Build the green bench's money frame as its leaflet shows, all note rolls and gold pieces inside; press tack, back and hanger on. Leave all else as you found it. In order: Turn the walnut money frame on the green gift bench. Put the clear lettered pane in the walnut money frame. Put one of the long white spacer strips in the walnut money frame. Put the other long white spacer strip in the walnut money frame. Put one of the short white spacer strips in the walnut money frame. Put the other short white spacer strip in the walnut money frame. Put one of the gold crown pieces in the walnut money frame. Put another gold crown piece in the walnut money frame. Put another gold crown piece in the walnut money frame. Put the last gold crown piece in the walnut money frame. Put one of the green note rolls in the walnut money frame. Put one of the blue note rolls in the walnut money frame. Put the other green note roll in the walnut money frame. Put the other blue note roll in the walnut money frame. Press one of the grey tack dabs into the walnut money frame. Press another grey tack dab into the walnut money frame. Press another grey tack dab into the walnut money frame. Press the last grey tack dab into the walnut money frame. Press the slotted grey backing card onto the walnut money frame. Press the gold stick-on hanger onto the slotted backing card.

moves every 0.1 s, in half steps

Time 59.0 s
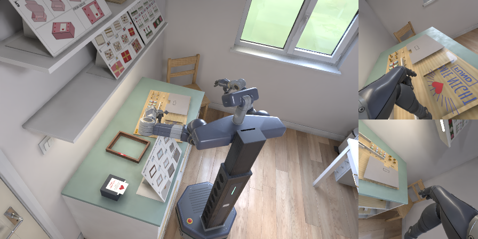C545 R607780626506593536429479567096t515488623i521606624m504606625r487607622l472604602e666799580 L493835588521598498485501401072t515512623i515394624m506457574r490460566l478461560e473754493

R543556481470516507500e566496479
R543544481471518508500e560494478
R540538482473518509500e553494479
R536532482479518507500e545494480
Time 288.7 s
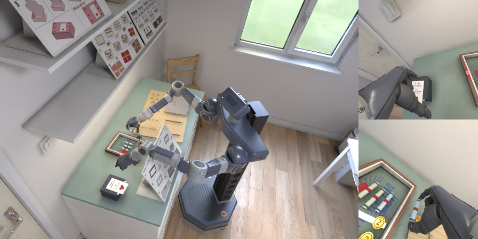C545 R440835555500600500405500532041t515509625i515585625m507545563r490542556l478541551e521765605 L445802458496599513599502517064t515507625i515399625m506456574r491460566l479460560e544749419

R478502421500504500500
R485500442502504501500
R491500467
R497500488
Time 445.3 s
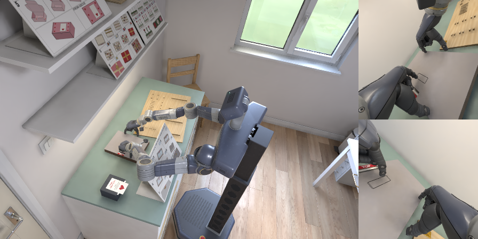C545 R438841554492600500401492509056t515497625i515592626m506544574r490540566l478539559e542772555 L437839510492599508564512424055t514500625i515404626m506457574r490460566l479461559e478754421

R508536499i501502500
R511538500499500487500i501504500 L496514501t505501500
Ri501506499 L496514501
Lt506502500
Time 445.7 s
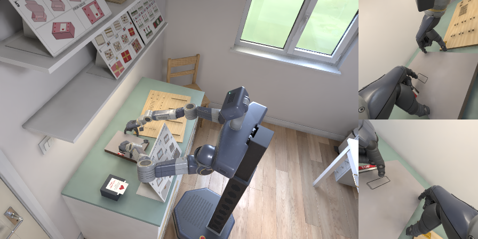C545 R437841554492600500401492509055t515497625i515591627m506544574r490540566l478539559e542773553 L437838510491599510563513424055t514500625i515404626m506457574r490460566l479461559e479755420

R513538499i501508498
Ri502509498 Lt506502500
Ri502510499 Lt506503500
Ri502511499
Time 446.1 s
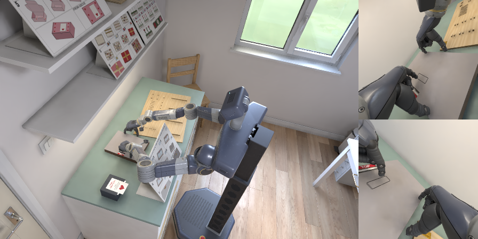C545 R437841554491600500401491509055t515497625i515591626m506544574r490540566l478539559e542773554 L437838510491599510563514424055t515501625i515404626m506457574r490460566l479461559e479755420

Ri502512499 Lt506503499
Ri502513498 Lt506504499
Ri502514497
Lt506505500
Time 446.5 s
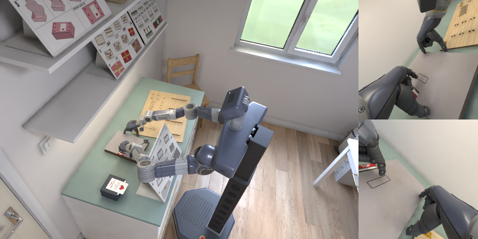C545 R438842554492600500401492509060t515497625i515600625m506544574r490540566l478539559e542773554 L437838510491599510563514424056t515502624i515404626m506457574r490460566l479461559e479755420

Ri501508497
hold
Ri501500500 Lt506504499
R512524498t500499500i501499501 L500514500t506506499i500498500e500506500
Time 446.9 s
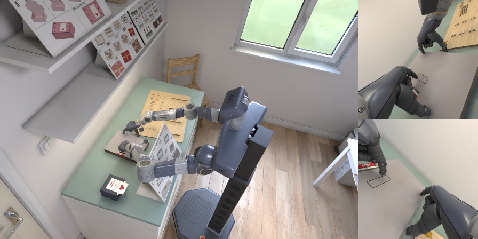C545 R437842554492600500401492509062t515497625i515605623m506544574r490540566l478539559e542773553 L437838510491599510563514424057t515502625i515404626m506457574r490460566l479461559e479755420

R512512498500500489500i501498502 L500504500499498498500t506507499e499496503
R513498499500500494500t500498500i501497502 L499492498e499490498
R511480500500500496500i501495502 L492480497501492497500
R512466498499502498500i501493502 L488472490502482495500t496498500
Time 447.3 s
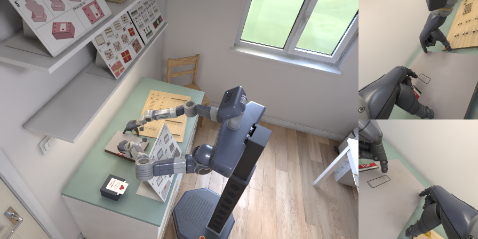C545 R438840554493600500401493509063t515495625i516602625m506544574r490540566l478539559e544771558 L435836510494599509567511427064t521509624i515402626m506457574r490460566l479461559e478752420

R518466497495512498500 L484480485502474493500t495496501
R524478502488522496500i499497500 L480496480503468492500
R522492502485528495500i499499500 L476506481503466490500t498498500
R520502503485528495500e503490507 L472508483502464489500t499499500e499510513
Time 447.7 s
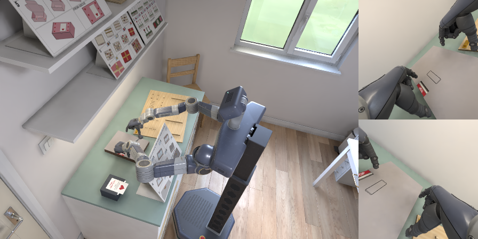C545 R442837554495600493403497526061t515495625i515598626m506544574r490540566l478539559e546767563 L430835506498599510583507445060t516505625i515402626m506457574r490460566l479461559e479754419

R516512503489522498500 L472508483502464489500e496506519
R511518502493514498500 L476508481501468491500
R508512499 L484512487502476493500
R506504498 L493520492500486496500
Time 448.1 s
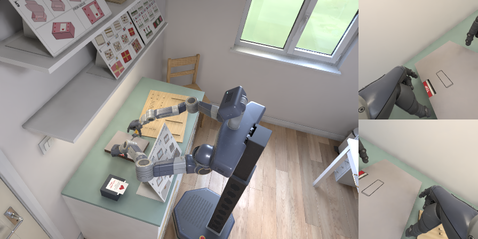C545 R444839554495599489406499534061t515495625i515598626m506544574r490540566l478539559e546767564 L425838503503599512593501464060t515505625i515402626m506457574r490460566l479461559e478755421

R504508499 L499522496500494500500
R504514499 L503516501
R503510497 L504510505500500500500
R502502495 L504502505
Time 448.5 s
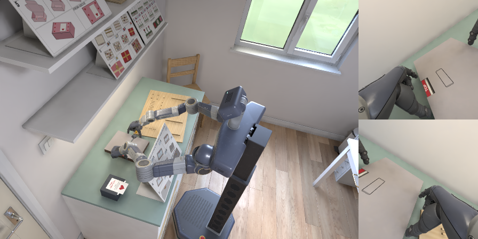C545 R443842554495599489406499534061t515495625i515598626m506544574r490540566l478539559e546769563 L425842503503599512594501466060t515504625i515402626m506457574r490460566l479461559e478758422

R502498495 L504498505
R502498493 L505498507
R502498493t501505501i500495501m500500499r500500499l501501499 L505498507
R502498493t501509502i500490502m500500497r500500497l501501497
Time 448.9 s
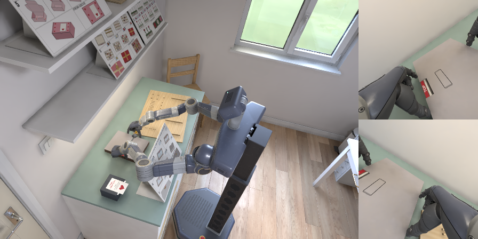C545 R443842553495599489406499534059t513496625i514596626m506544574r490540566l479539559e546769563 L425842504503599512594501466060t514505624i515402626m506457574r490460566l479461559e478758423

R500498494t502510502i501490502 L502498506
R499498496m500500497r500500497
R497500497t502507501i501493501m500500497r500500497l500500498 L500500504
Rt502506500i501493500m500500497l500500498 L498500505
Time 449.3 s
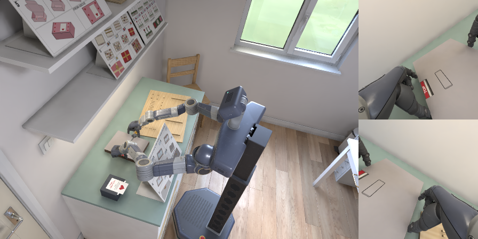C545 R442841553495599489406499534047t513504626i514589627m506544570r490540562l479540556e545769561 L424842504503599512594501466061t514505624i515402626m506457574r490460566l479461559e478758423

R500500496m500500497r500500497l500501498 Lt502499500
Rm500500497r500500497l501501498 L501498502t503499500
R504500500t502500500i501500500m500500497l500501498 L500498496
R508500505t502497500i501504500m500500497r500501497l500501498 L498498490i500499499
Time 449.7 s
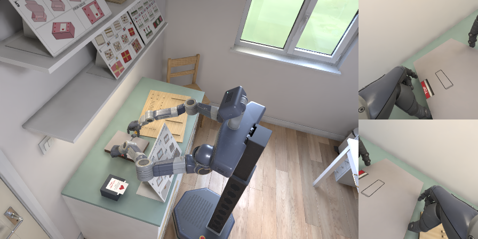C545 R442841554495599489406499534044t514507626i514586627m506544566r490540559l479541553e545769561 L424841504503599512594501465061t515505624i515402626m506457574r490460566l479461559e478759423

R508494505t502495500i501506500m500501498r500501499 L499494492t503498500
R505488502t501494499i501506499m500501500r499502500l500500501 L503488497t500499501
R503484501t500491498i500509498m500500509r500499507l501498506 L504484499t499500500e499488503
R504484500r500499507 L502484499i500500501
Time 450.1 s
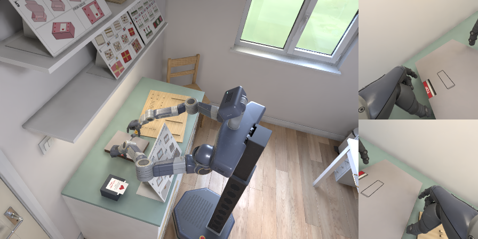C545 R442839554495599489406499534056t515499625i515596626m506544570r490541562l479540556e545768562 L424839503503599512594501466060t516504625i515402625m506457574r490460566l479461559e478757422

Rt500495499m500499507l500499503
Ri500501500m500500503l500500502
Rr500500502l500500502 Li500501500
hold
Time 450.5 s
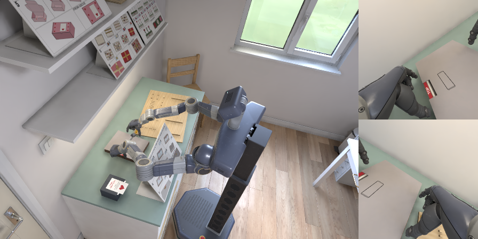C545 R442839554495599489406499534061t515495624i515598625m506544574r490540566l479539559e546768563 L423839503503599512594501466060t516504624i515402626m506457574r490460566l479461559e478756422

hold
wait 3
R504502500t500501500i500499500 L504500499
R506504500t500502500 L506504498t499499500
R508508499i500498500m500500499r500500499l500500499 L507508497t499497500i500501500r500500499
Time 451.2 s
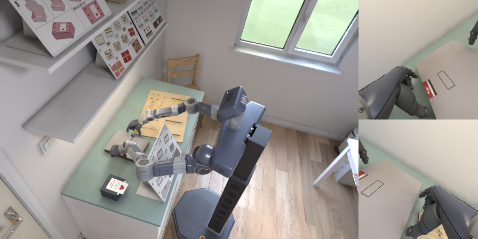C545 R443839554495599489406499534059t515496624i515597625m506544574r490540566l479539560e546768563 L424839503503599512594501466060t515504624i515402626m506457574r490460566l479461559e478757422

R508508499i500499500m500500499r499500500l500499500 L506510498t500499500r500501500
R506510500m500499500 L504510499t500498500i500501500r500500499
R504508500m500500501l500500501 L504508500t500501500r500500501
R503504497 L505504502
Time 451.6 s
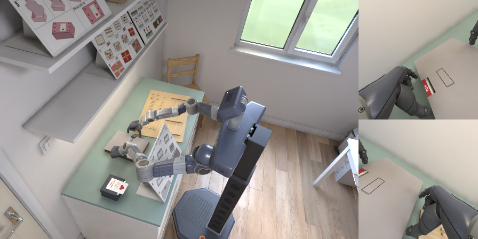C545 R443842554495599489406499534058t515497624i515596625m506543574r489540566l478539560e546769563 L424842503503599512594501466057t515502624i515403626m506457574r490460566l479461559e478758422

R502500495r501500500 L504500505t500501500
R502498493 L504498505
R502498493 L505498507
R501498491 L505498507
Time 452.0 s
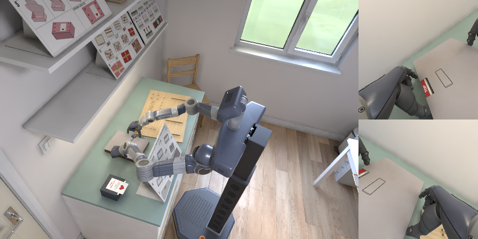C545 R443842553495599489406499534058t514497624i515596625m506544575r490540566l478539560e546769562 L425842504503599512594501466058t515503624i515404626m506457574r490460566l479461559e478759423

R501498491 L507498506
Rt502500500
R502498495498500501500
R503496497494500502500 L503496503506500498500t503500500
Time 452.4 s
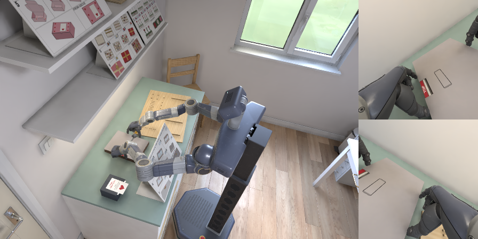C545 R442842553495599489406499534058t513497624i514596625m506544575r490540566l478539560e545769562 L425842504503599512594501466058t513503624i514403625m506457574r490460566l479461559e478759423

R506494498487500505500t504500501i502500500 L503494501513500495500
R506490498479500508500e515510518 L504488499521500492500i501500500e505508474
R504484500474498510500e519514521 L504484499527500492500t504499501e507510467
R504480499476498509500 L504482499525500493500i502500500
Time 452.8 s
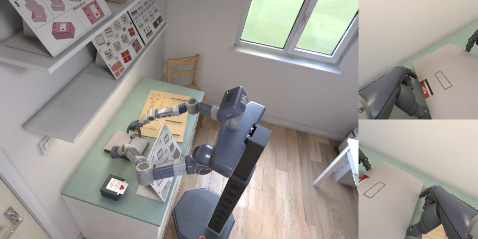C545 R443840553491597476406499534058t514497625i515596625m506544575r490540566l478539560e549771566 L425840504508597525594501466058t513503624i514404625m506457574r490460566l479461559e479760417

R504482499479500508500t504500500 L504482500521502492500
R504482499482500509500 L503480501517502494500i502501500
R503482497486500508500 L503482503515500494500t505499500
R503488497491500504500t504501500 L506488504
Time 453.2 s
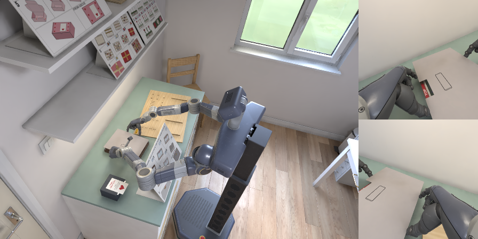C545 R443837553485592464406499535058t514497625i515596625m506544575r490540566l478539560e552774569 L424836504513592537594501466057t514503625i515404625m506457574r490460566l479461559e481762412

L506496504504500499500t505500500
Rt505501500
hold
L506496504503500501500
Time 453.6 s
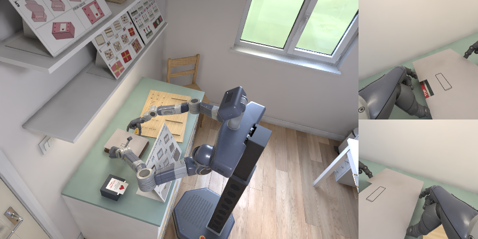C545 R443836553485592463406499534058t514497624i515596625m506544575r490540566l478539560e552774569 L424836503513592538594501466058t514503624i515404625m506457574r490460566l479461559e481763412

hold
Ri501500501
Lt505499500
Rt505500500
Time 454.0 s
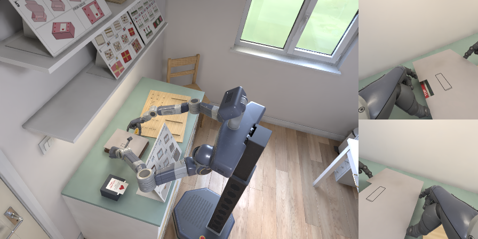C545 R443836553485592463406499534058t514497624i515597626m506544575r490540566l478539560e552774569 L425836503513591538594501466058t515503624i515404625m506457574r490460566l479461559e482763411

Ri502501500 Li501501501
Rt506500500i502502499 L507498506500500500500
R503498492506500498500 L507498508493500503500
R503500490515500494500i501500500 L507500508485500506500
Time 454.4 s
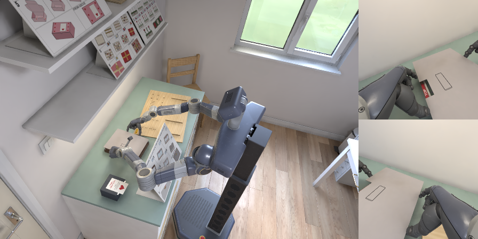C545 R443837553487593466406499534058t515497624i516598625m506544575r490540566l478539560e552774569 L425836504511593535594501466057t515503624i515404626m506457574r490460566l479461559e481762412

R502504489519500495500 L507504508481500507500e486478537
R502508489518500495500t505500501i500499501 L505508509483500506500
R501508491513500495500 L506510511485502506500
R501510491511500496500 L507510508489500504500
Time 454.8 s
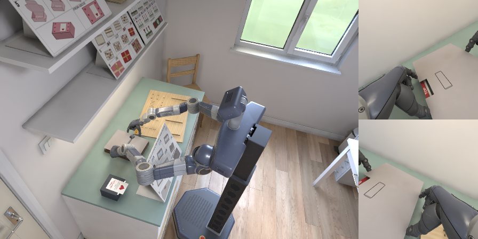C545 R443839553491597478406499534058t515497625i515597626m506544575r490540566l478539560e549771567 L425839504507597523594501465057t515503624i515404626m506457574r490460566l479461559e479758418

R503508492t503501500m500500499 L507508506t505500501
R503506492t501501500r500500499l501500499 L507506506
Rm500500498 Lt505499501
Rt501501500l500500498 Lt503499501i501500500
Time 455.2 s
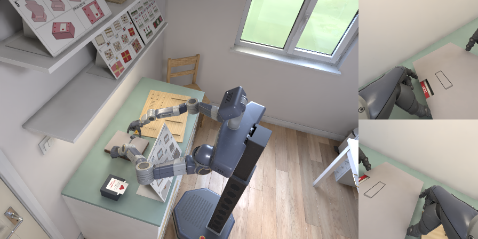C545 R443840553491597479406499534058t513498624i515597626m506544573r491540565l479539559e548771566 L425841504507598521594501466058t515503625i515404626m506457574r490460566l479461559e479759419

Rr500500499 Lt500499500m500500499r500500499
Li500499500r500500498l500500499
hold
Lm500500499
R503498497500500500500
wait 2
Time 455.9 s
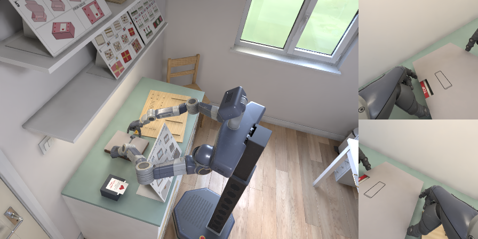C545 R443841553491598480406499535057t513499624i515597626m506544573r491540565l478539558e548771565 L425840504507597521594501466058t513503625i514403626m506456572r490460565l479461558e479759419

R504496494
R506496493 L505498502500502500500
hold
R504498494 L505498502
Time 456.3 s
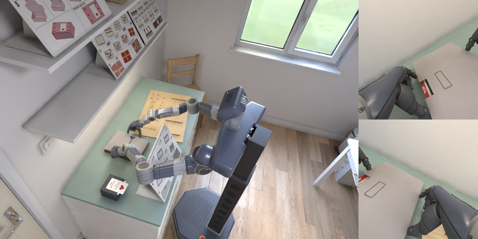C545 R443841553491598480406499535057t513499624i515597626m506544573r491540565l478539558e548771566 L425841504507598521594501465058t513503625i514403626m506456572r490460565l479461558e479759419

R504500494i500499500 L505500502
L505502502
R503502497 L506504504
R503502497i501500500 L506504504
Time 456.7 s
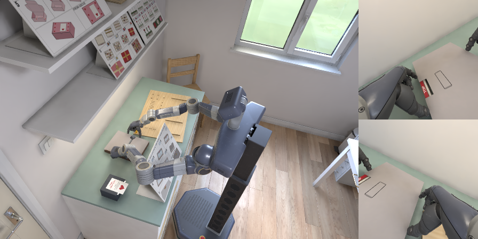C545 R443841552491598480406499535057t513498624i514597626m506544573r491540565l478539558e548771566 L425841504507598521594501465058t513502625i514403626m506456572r490460565l479461558e479760419

R503502497
L503500503i501501500
R504500500t502500500 L502500499i501500500
R506500504t502498500i501501500m500500501r500500501l501500501 L502498495t502501500i501499500m500500501r500500501l500500501
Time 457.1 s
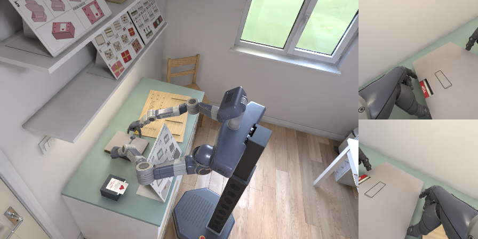C545 R443841553491597479406499535057t513498624i514597626m506544573r491540565l478539558e548771566 L425842504507597521594501465058t514503625i514403626m506456572r490460565l479461558e479760419

R507498508t502497500 L502498493t502502500m500500502
R507496508 L499496492i500499500
R506490504506502498500m500500501l500500501e497486497 L500490494495500504500t500501500r500500501
R504486500511502496500e490480491 L502482499489500506500
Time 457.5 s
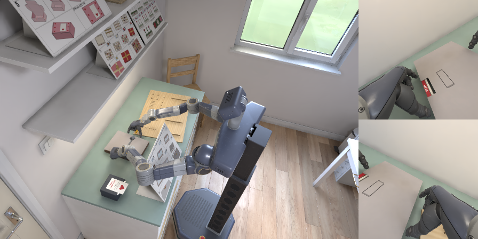C545 R444841554492598481406499535061t515495624i515598626m506544574r491540566l479539559e549770566 L424841502506598520594501465060t515505625i515402626m506457574r490460566l479461559e479759418

R502484495513500495500e486480486 L506482504487500505500
R502486493511500496500e486484486 L507486506489500504500
L504492505493500503500
R503496501502500499500 L503496501
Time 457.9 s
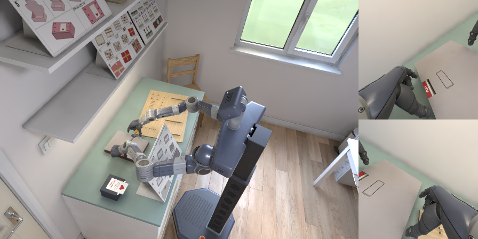C545 R444839553495599488406499535061t515495624i515598626m506544574r491540566l479539560e546766565 L425839503503599512594501465060t515504625i515402626m506456574r490460566l479461559e478756421

hold
hold
R504498499
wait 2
R502498493 L505498509
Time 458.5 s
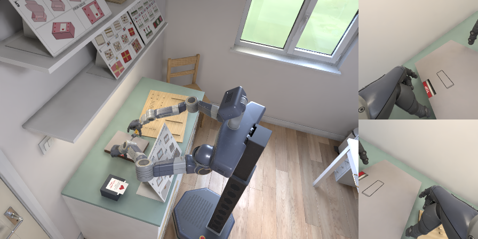C545 R444838554495599489406499535061t515495624i515598626m506544574r491540566l479539560e546766565 L425838503503599512594501465060t515504625i515402626m506456574r490460566l479461559e478756421

R499498485 L508498516
R495500481501498502500 L512500521500498500500e495498527
R495500481 L512500521e497498525
R499504487 L508504514
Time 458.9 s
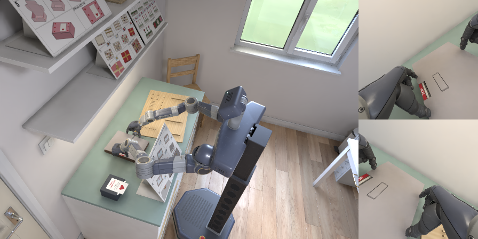C545 R442839550494599489406499534061t515495624i515598626m506544574r491540566l479539560e545766562 L426839507503599512594501465060t515504625i515402626m506456574r490460566l479461559e478755425

R503508497 L504508505
R503508501 L503508501
R504508499 L504508500
R504510499 L504510500
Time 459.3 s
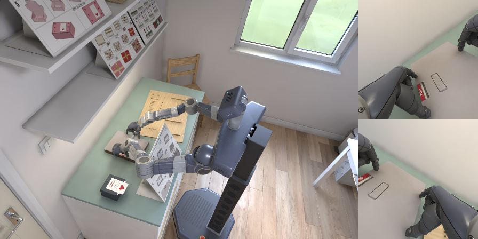C545 R442840549494599489406498534061t515495624i515598626m506544574r491540566l479539560e544768561 L426840507503599512594501466061t515505624i515402626m506456574r490460566l479461559e478757426

R504512500 L504514500
R504516500 L504518499
R504518499 L504520499
R506522498 L504524499
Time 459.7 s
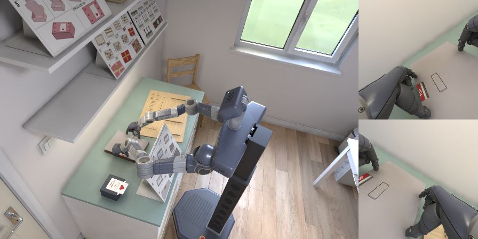C545 R442840550495599488406499534061t515495624i515598626m506544574r491540566l479539560e544768560 L426840507504599512594500466061t515505624i515402626m506456574r490460566l479461559e478757426

R506526498 L506526498
Rt500501501 L506526498
Lt500498500i501500500
hold
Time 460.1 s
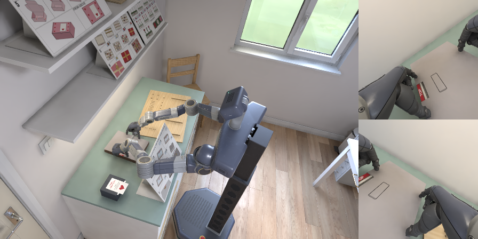C545 R442840549495599488406500534060t515496625i515598625m506544574r491540566l479539560e544769559 L426840508504599512594500466061t515505624i515402625m506456574r490460566l479461559e478758427

hold
Rt500501500i500497501 Li501501500
Rt500506501i500492502m500500498r499500498l500500498
Rt500510501i500487502m500500497r500500497
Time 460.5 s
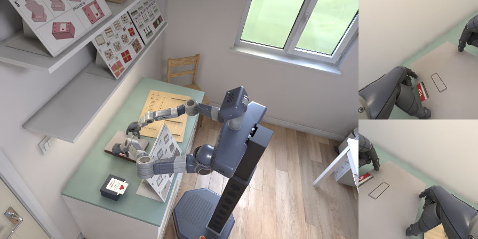C545 R442840549496599488406500534059t515496625i515597626m506544574r490540565l479539559e544769559 L426840508504599512594500466062t515506624i515401625m506456574r490460566l479461559e478758427

Rt501512502i501486502m500500497l501500497 L506526498t501497501
Rt501514502i501486502m500500497r500500497
Rt501513502i501488501m500500497r500500497l501501497
Rm500500497
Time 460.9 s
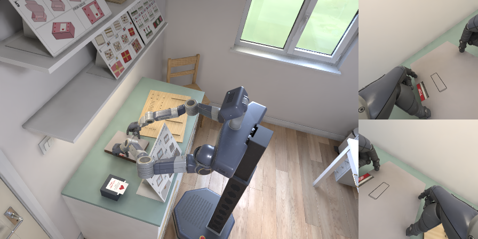C545 R442840549495599488406499534057t514497625i515593627m506544570r490540561l479539556e544769559 L426840507504599512594500466061t515505624i515401625m506456574r490460566l479461559e478758427

Rm500500497r500500497l500500498
Rm500500497l500500498 Li501502501
Rt501512502i500493501m500500497r500501497l500500498 Lt501497501
Rt501510501i500494500m500500497l500501498 Li501503501
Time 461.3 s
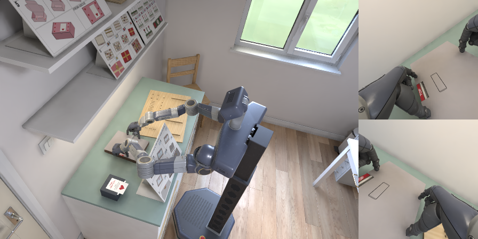C545 R442840549494599489406499534057t514496625i515591627m506544566r491540558l479540553e544769559 L426840507504599512594500466061t515505624i515401625m506456574r490460566l479461559e478758427

R504526500i500495500 Lt501498501i501502501
R504520499t501507501i500498500m500500501r499500502l500500501 L504520499
R502512499t501502500i500504500m500500506r499501504l500499504 L503512497t501499500i501501500
R502502499t501498499i500507499m500501508r500499505l501498505 L503502497t501500500i501500500
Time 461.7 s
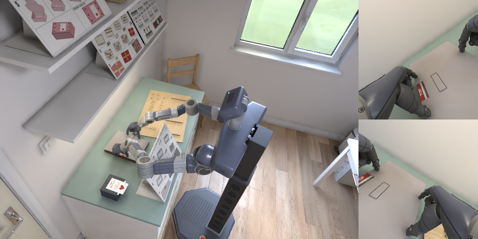C545 R442840549495599489406499534057t514496625i515592627m506544566r490541559l479540554e544768560 L426840507504599512594500466060t515504625i515402626m506456574r490460566l479461559e478757426

R503494501t501497500i500509499m500500506l500499506 L502492493
R508492514i500507499m500500505r500500502 L496492478t500501500e501490485
R515494528r500500502l500500502 L491494465i499500500
R516498524i500499500r500500502 L496500474t499501500i499499500
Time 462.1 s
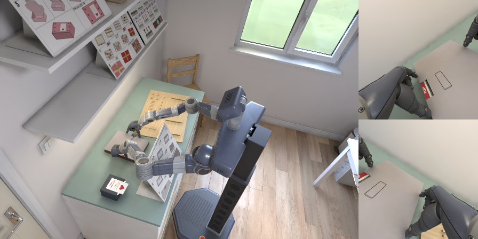C545 R443840553495599489406499534064t515493625i515601625m506544574r490540563l478539559e546768563 L425840503504599512594501466061t516505625i516401626m506456574r490460566l479461559e478756422

R509504507500500500500r500500502 L502504493t499501500
R504510500r500500502 L503510501
R502510499 L501510502
R501504497 L503506503
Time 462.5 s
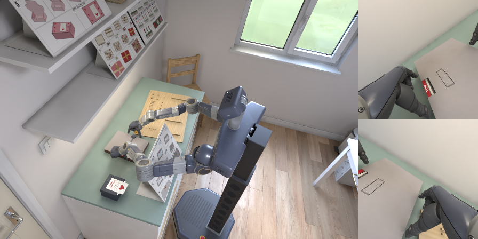C545 R443841554495599489406499534062t515493625i515596627m506544575r490540566l479539559e546769563 L424841502503599512594501466063t515506625i515400626m506456574r490460566l479461559e478757422

R502500495 L506500504
R502498495 L507498506
R502498495 L507498506
R502500493t500508502i500497501m500500498r500500499l500501499 L505500507
